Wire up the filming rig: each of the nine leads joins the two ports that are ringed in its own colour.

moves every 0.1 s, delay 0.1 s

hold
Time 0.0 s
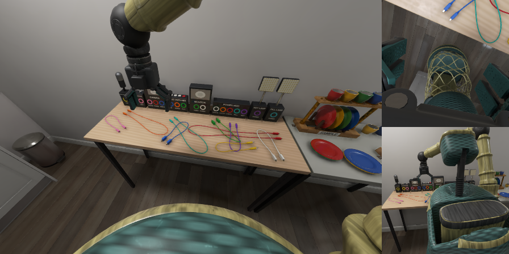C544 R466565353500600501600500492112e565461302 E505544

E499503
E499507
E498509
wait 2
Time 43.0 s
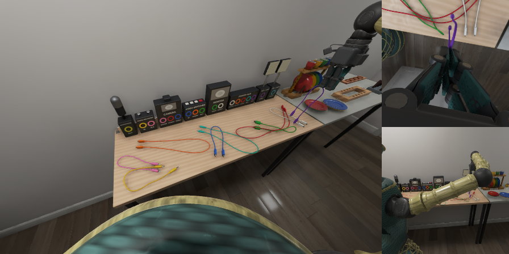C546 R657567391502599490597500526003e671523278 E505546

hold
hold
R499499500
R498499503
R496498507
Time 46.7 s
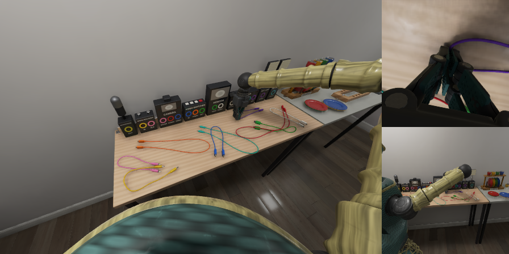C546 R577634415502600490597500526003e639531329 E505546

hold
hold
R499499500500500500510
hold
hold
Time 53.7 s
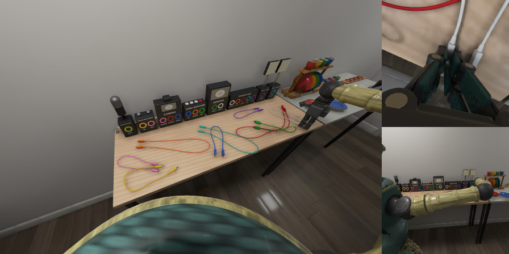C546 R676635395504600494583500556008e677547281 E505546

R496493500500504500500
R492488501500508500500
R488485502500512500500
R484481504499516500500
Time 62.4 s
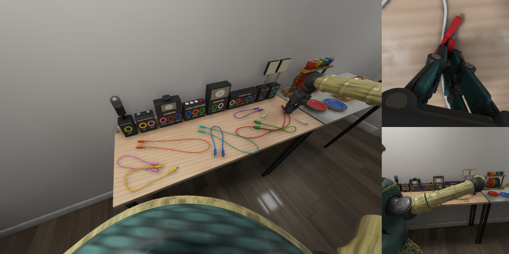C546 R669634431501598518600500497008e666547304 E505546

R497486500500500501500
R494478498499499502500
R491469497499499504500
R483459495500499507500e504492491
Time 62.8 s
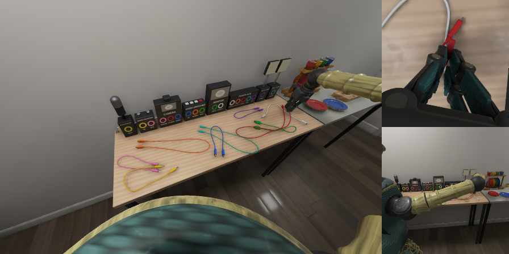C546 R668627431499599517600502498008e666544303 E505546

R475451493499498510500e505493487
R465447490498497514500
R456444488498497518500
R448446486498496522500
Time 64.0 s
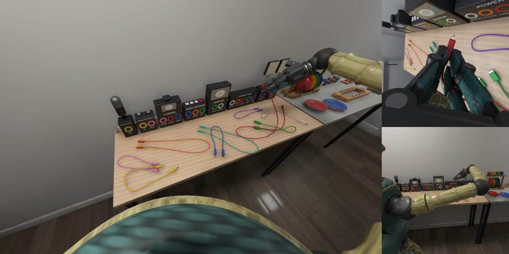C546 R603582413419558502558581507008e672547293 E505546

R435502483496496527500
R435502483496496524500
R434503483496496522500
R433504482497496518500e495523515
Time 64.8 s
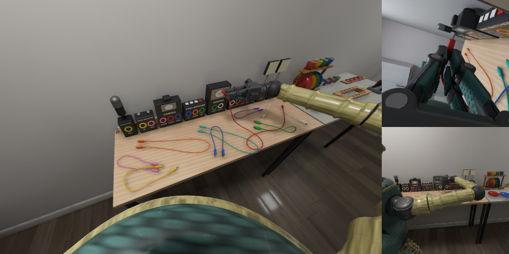C546 R546585398401505488505600502008e669564304 E505546

R433523482499498502500e482513528
R433532483500498501500e479521531
R433540484500498500500
R435546485
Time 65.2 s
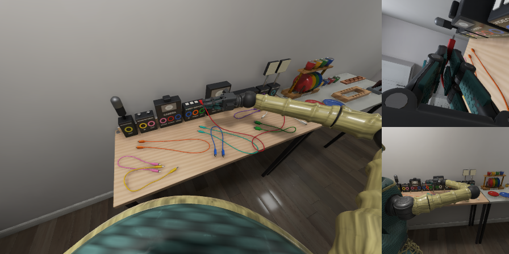C546 R517597390401502484502600501008e661571316 E505546

R439549485500499499500
R445546488500499500500
R452541493499499500500
R462533498
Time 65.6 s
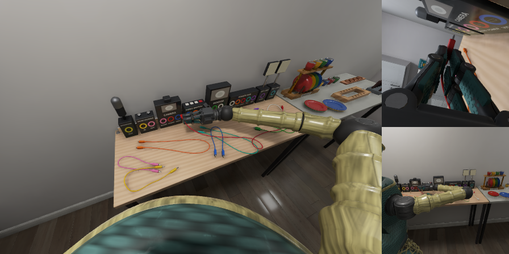C546 R493616385402502481502600501008e648582330 E505546

R470525500500500499500
R480516503
R487510504
R493504504
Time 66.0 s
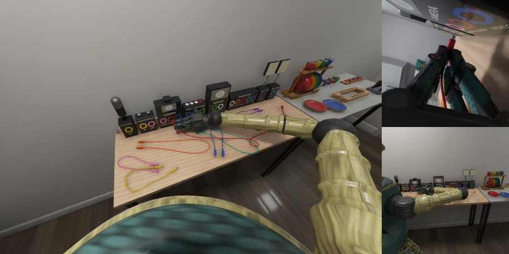C546 R481625385402503481502600501008e638590338 E505546

R496502504
hold
R500500501
hold
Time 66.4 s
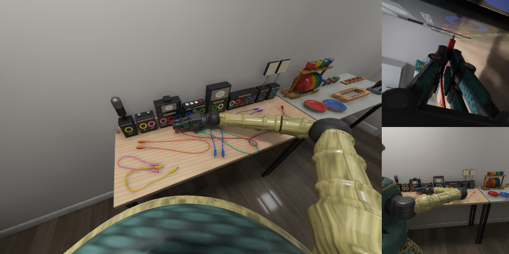C546 R480626387402503481503600501008e636590340 E505546

hold
hold
R499500500500499500500
R499500501
R499500502
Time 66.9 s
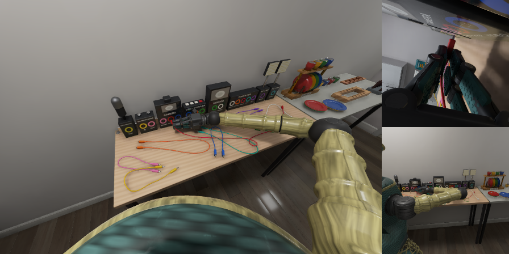C546 R480626387402503480503600501008e636590340 E505546

R498500503
R498500504
R498500505
R497500505
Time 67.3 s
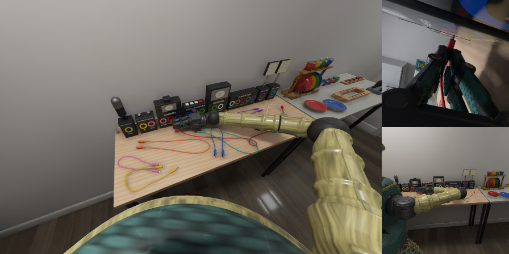C546 R479626388402503480503600501008e635590341 E505546

R497500505
R497500507500500500500
R496500508
R495500509
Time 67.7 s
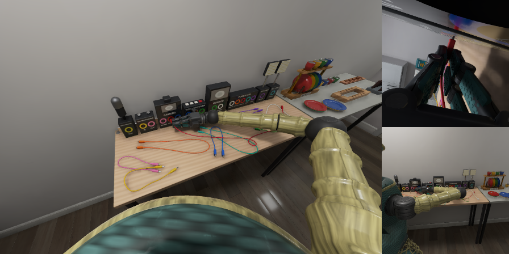C545 R479626390402503479502600501008e633590342 E505546

R495500509
R495500510
hold
R496500507
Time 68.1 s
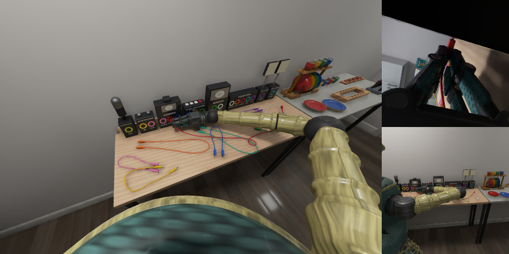C545 R478626391402503478503600501008e632590343 E505546

R496500505
R497500504
R497500503
R498500502
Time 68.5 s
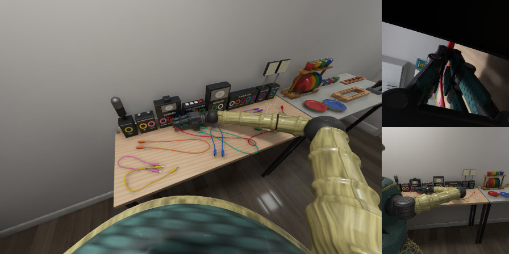C545 R478626391402503479502600501008e632590342 E505546

R498500501
hold
hold
R498500501500500500515
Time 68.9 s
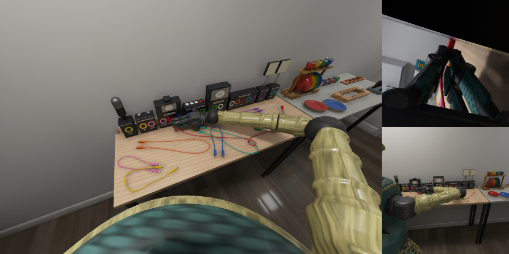C546 R478626390402503480502600501008e633590342 E505546

R499500501
R498500501
hold
R500500500
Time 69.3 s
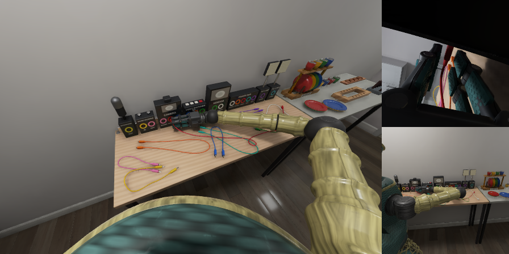C546 R478626391402503480502600501023e633590342 E505546

R502500500
R504500500
R505499500
R508498500
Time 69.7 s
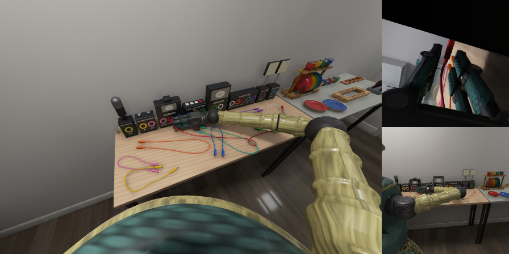C546 R479626391402503480502600501023e633590342 E505546

R511497500
R513493500500500500511
R512488499
R511483499500500499522
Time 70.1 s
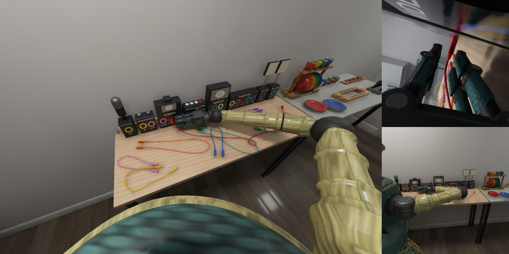C546 R484624391402503480502600501028e636588340 E505546

R509478499501500498500
R507474499501500497511
R505474499502500495500
R503477498503498492500
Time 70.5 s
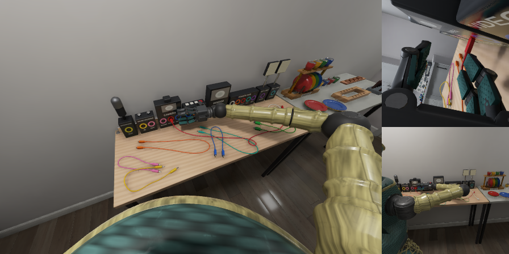C546 R488614390402506480506600502056e640580337 E505546

R503481496504497488500
R506486494505495485500
R509490492507491483500
R512494491509487481500
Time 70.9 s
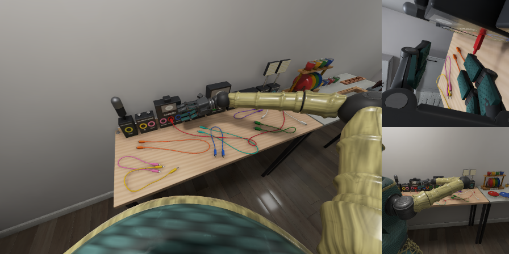C546 R491607389406526476524597510056e640560337 E505546

R514497490510483480500e480446502
R516498487512479480500
R518498487514476481500
R518498487516475482500
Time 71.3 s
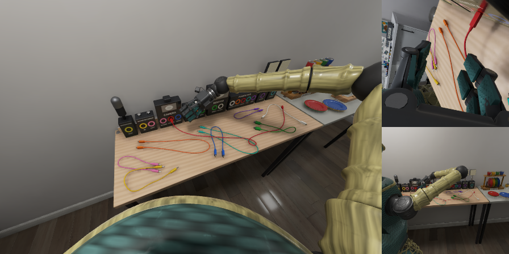C546 R498605384427555460544583535056e632537338 E505546

R517498486518474484500
R518498485519472486500
R518499485520472487500e484468494
R518499485521473490500
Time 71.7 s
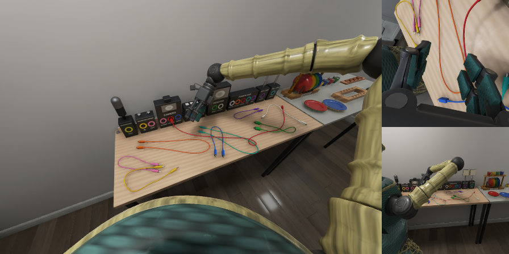C546 R506604378458580457539559571056e623520337 E505546

R518499485522473493500
R518499485522472495500
R518499485521473497500e511484481
R518500485519473500500e519493481
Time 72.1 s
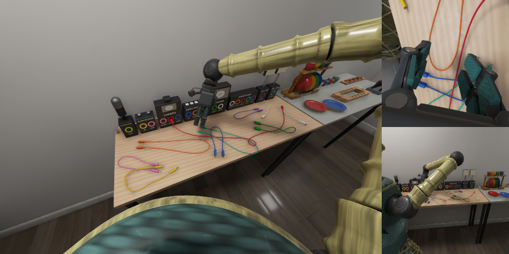C546 R514604372481595474508528596056e622509331 E505546

R518500486516473502500e523499482
R518499487513473503500e524505483
R517500486509472503500e525511486
R517501486505472502500e523514490
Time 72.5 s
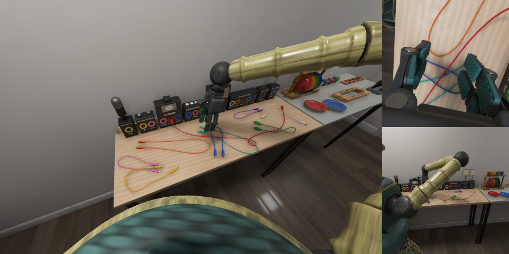C546 R522604366485598490467505594056e632508322 E505546

R517501487503472501500e519515492
R515503488501472501500e516515495
R514506488500471500500e512515498
R512512489500471500500e509515502
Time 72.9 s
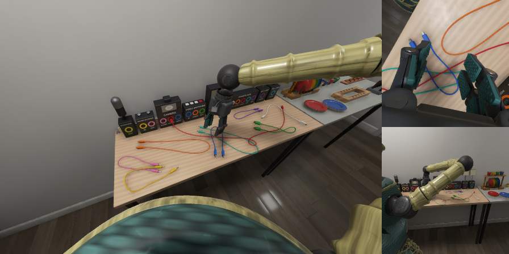C546 R530605360488599488430500571056e641514318 E505546

R510519490500472500500e506517505
R507524492500474500500e502517509
R504529494500476500500e498518512
R502529497500479499500e495516514
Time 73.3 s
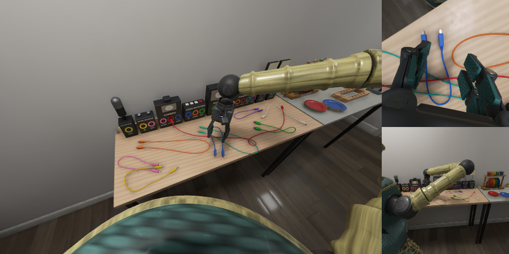C546 R534614356493599484407500537056e644522320 E505546

R501528498500482499500
R499523499500487500500
R499517499500491500500
R499510500500495500500
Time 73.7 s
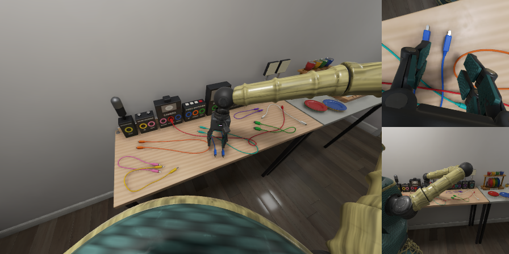C546 R534625355498599483401500513056e642528326 E505546

R499505500500498500500
R500502500500499500500
hold
hold
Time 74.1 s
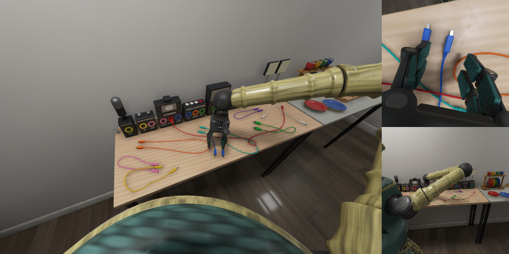C546 R534628355499598483400500509056e641529327 E505546

R499500500
hold
R500501499500500500460
R500503499
R500507498500499500500
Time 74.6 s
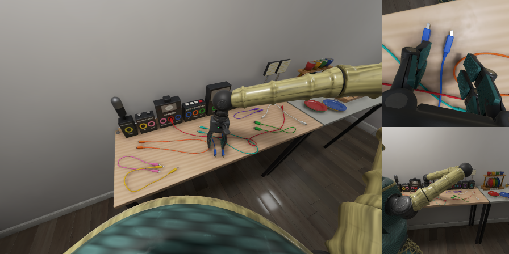C546 R534628355499598483400500509048e641529327 E505546

R499510498
R499511498501499500500
R500512497e501508503
R501511497
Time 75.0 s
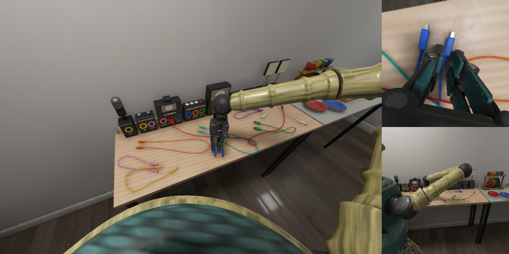C546 R534632354499599483400500508016e640530328 E505546

R500508499
R499504499
hold
R500500500
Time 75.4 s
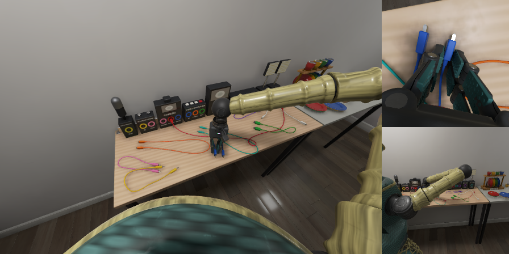C546 R534636353499599483400500508016e641533329 E505546

R500500500500500500484
R500500500
hold
hold
hold
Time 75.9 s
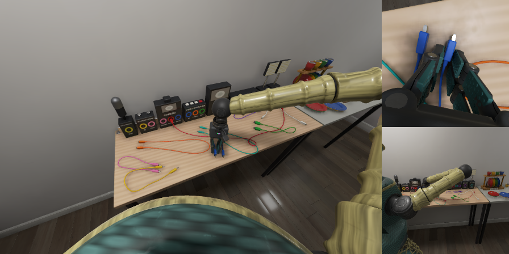C546 R534636353499599483400500508016e641533329 E505546

hold
hold
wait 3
R500499500
R500497500
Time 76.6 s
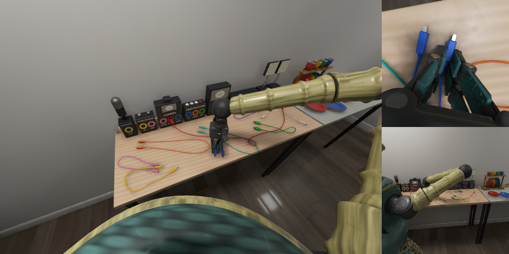C546 R534636353499599483400500508010e641533329 E505546

R499492500
R499487500
R500479500500501500500
R500471500500504500500e504489490
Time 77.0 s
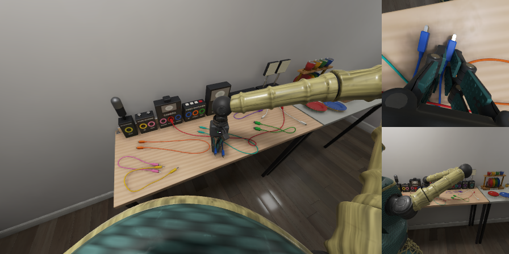C546 R534632353499599484400500508010e641531328 E505546

R499462500499508499500e504485488
R499457502499511499500e502480487
R496456504499516497500e497475489
R494458506498522495500e490473493
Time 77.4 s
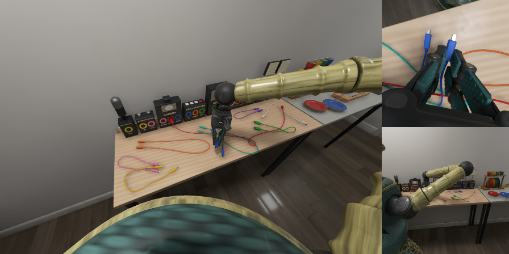C546 R534617354498599483402501519010e642524323 E505546

R490465509497527492500e481471499
R487473511495530490500e473472506
R484482514492532488500e466475513
R482489516489534488500e462481518
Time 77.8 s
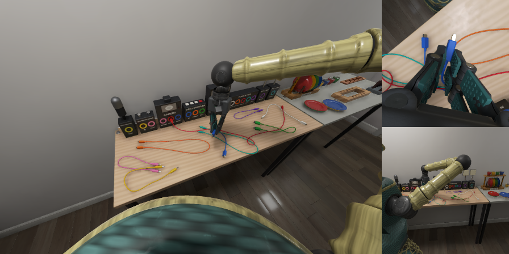C546 R530601358501598479417513555010e635511322 E505546

R480495517486534488500e461489522
R479498518484534489500e463496523
R479500518483534490500e470504522
R479501517481534493500
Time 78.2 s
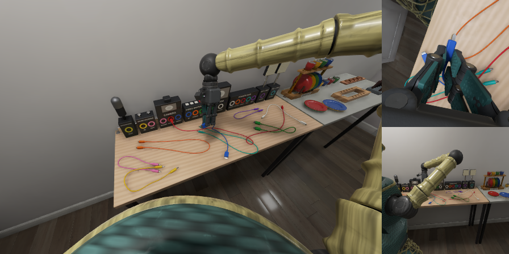C546 R522598365502591458459539583010e618506331 E505546

R479502517480534496500
R479502517480535499500
R479502516480535502500
R479501515480535505500e517528507
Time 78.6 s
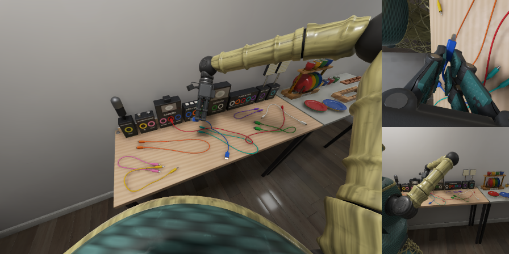C546 R512598372481576437506565576010e611512339 E505546

R479502515481535508500
R479503515482535511500
R479505513484534513500
R481507511485533515500
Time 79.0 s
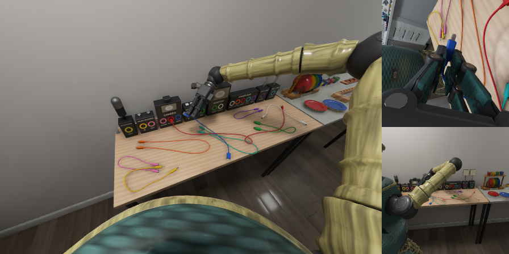C546 R503599379441552438530585543010e620524340 E505546

R484513510487530516500
R487519508490526516500
R489526506492520515500
R492531505494516514500
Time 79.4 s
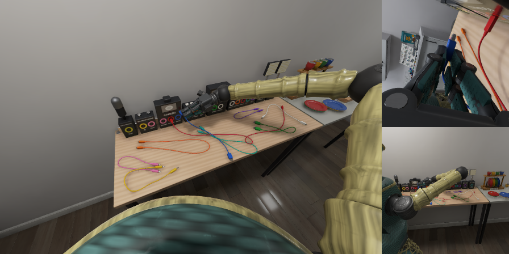C546 R495605384410525463522597512010e634543338 E505546

R495534505496511512500
R497533505498507510500
R496528505499503506500
R495522506499501503500
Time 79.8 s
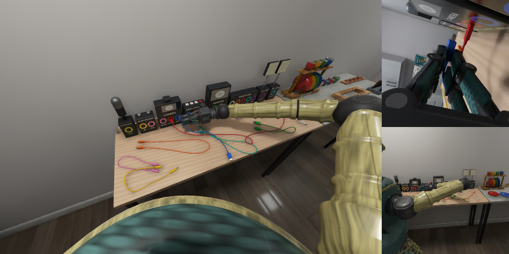C546 R492619387403506478506600502010e639567338 E505546

R495514507500501502500
R497508506
R498504505
R498501504
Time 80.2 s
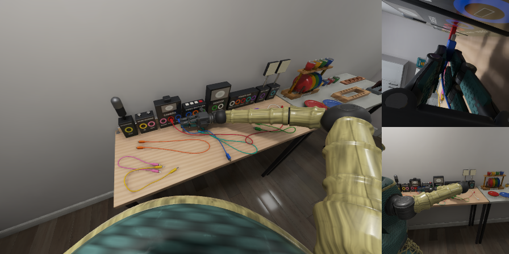C546 R491626390402503479502600501010e637574340 E505546

hold
R500500501
hold
hold
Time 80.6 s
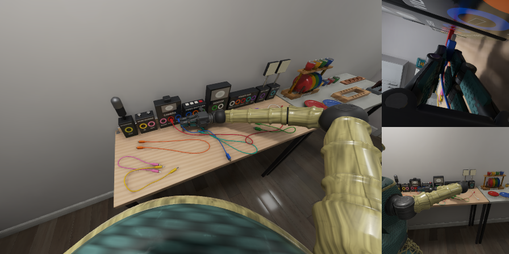C546 R490626391402503479503600501010e637575341 E505546

hold
hold
R499499500500499500500
R499500500500498500500
R500500501500498500500
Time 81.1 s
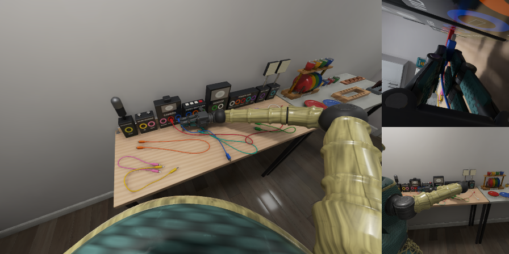C546 R490626391402503478502600501010e636574341 E505546

R500500501
R499500500500498500500
R499500501
R498500503
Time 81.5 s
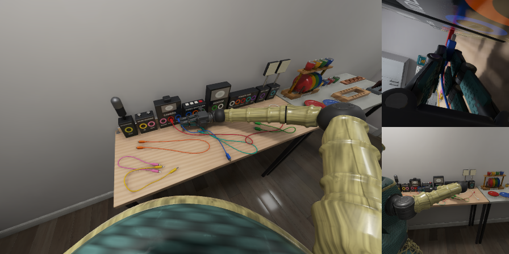C546 R490626391403503476502600501010e635574342 E505546

R498500504
R498500505
R498500506
R497500506
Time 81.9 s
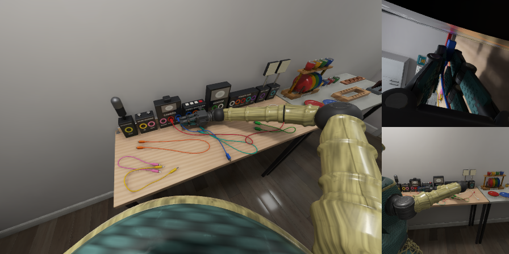C546 R489627393403503475502600501010e633574343 E505546

R497500507
R496500509
R495500509
R495500510
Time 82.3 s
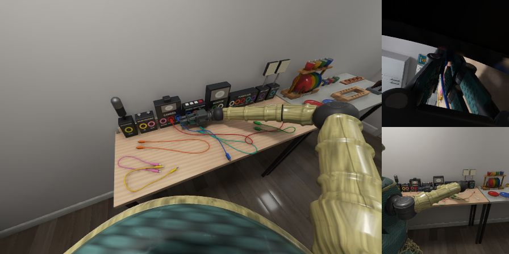C545 R489627395403502474502600501010e632574345 E505546

hold
hold
hold
R497500505
R497500504
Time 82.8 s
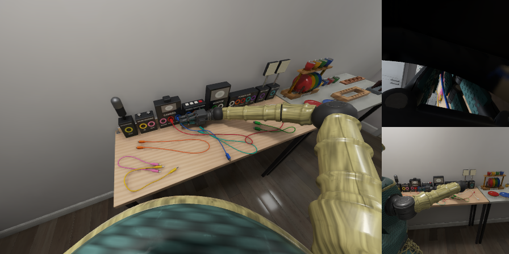C545 R489627395403502474502600501010e631574345 E505546

R498500503
hold
R498500502
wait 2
R499500502500501500515
hold
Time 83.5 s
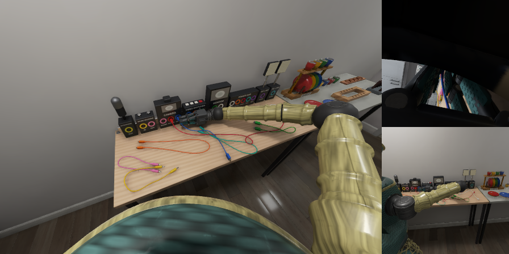C545 R489627395403503474502600501010e631574344 E505546

R498500501
hold
R499500500
R500500500
